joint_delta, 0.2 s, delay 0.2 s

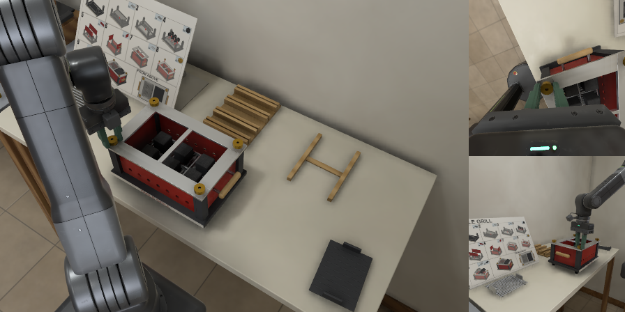R joints -54 29 103 0 49 159, 348 283 154, 0 -1 -100, 97 -25 0, 25. Torso joints 533. Base. Camera -95 -343 984, 53 33 -78, 55 -84 2

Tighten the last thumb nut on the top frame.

R502499500506500494515 B500500500
